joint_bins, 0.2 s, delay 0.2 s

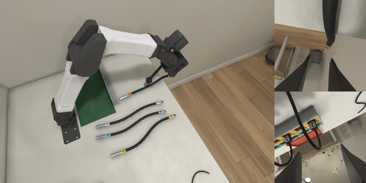R joints -8 -54 151 30 82 12, 286 -297 109, 80 4 -60, 14 96 25, 75. L joints -2 38 80 24 89 -3, 600 321 28, 61 1 -80, 2 100 2, 38. Camera 277 -8 603, 18 46 -87, 91 -40 -2

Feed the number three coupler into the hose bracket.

128 128 128 128 128 128 255 128 121 123 165 130 129 130
